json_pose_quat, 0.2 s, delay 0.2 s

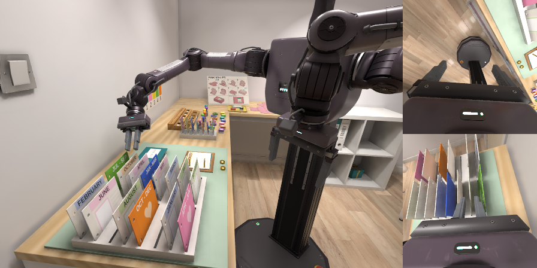R 609 -326 149, 41 59 -69, 69 -70 -19, 20. L 397 161 222, -15 -10 -98, -1 -99 10, 110. Base. Camera 839 348 465, -59 -72 -36, -78 63 3
{"right": {"position": [0.609, -0.326, 0.149], "rotation": [0.227, -0.865, -0.316, -0.318], "gripper": 0.020}, "left": {"position": [0.397, 0.161, 0.222], "rotation": [0.050, 0.996, -0.009, -0.076], "gripper": 0.110}, "base": [0.000, 0.000, 0.000]}

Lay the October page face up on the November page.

{"right": {"position": [0.604, -0.322, 0.117]}, "left": {"rotation": [0.050, 0.996, -0.010, -0.076]}}
